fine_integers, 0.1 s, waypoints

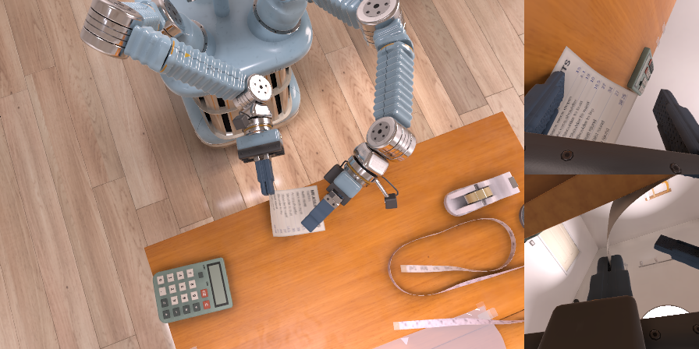R 620 -100 810, 98 -21 0, 20 95 23, 2. L 714 -26 806, 35 -79 -50, 21 -45 87, 93. Camera 785 -173 1704, -22 8 -97, 36 93 0
62035,-9966,80955,3433,15353,163,154,71371,-2613,80637,20572,4407,2483,9338

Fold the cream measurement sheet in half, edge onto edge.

62654,-7266,81654,-1449,16035,-4608,0,71408,-2601,80366,20588,4518,2553,9400
